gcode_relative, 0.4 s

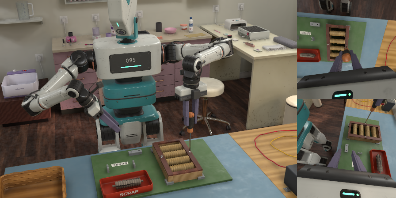R 380 -115 167, -2 61 -79, 100 3 0, 43. L 500 189 213, 0 0 -100, -24 97 0, 29. Base. Camera 1748 -248 927, -89 18 -42, 21 98 -3

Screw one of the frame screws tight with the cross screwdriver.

T2 G91 G1 X0.5 Y0.3 Z-7.1 A-0.2 B-0.1 C34.4 S0.0
